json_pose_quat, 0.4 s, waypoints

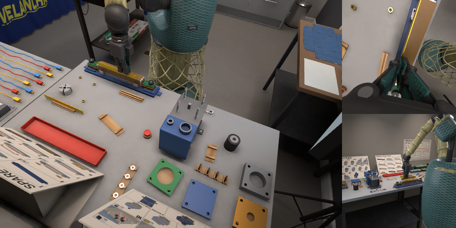R 501 -394 100, -1 0 -100, -82 57 0, 2. Base. Camera 1212 -364 668, -60 18 -78, 19 98 8
{"arm": {"position": [0.501, -0.394, 0.100], "rotation": [0.005, 0.463, -0.886, 0.000], "gripper": 0.002}, "base": [0.000, 0.000, 0.000]}

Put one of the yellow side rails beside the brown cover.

{"arm": {"position": [0.501, -0.394, 0.093], "gripper": 0.000}}
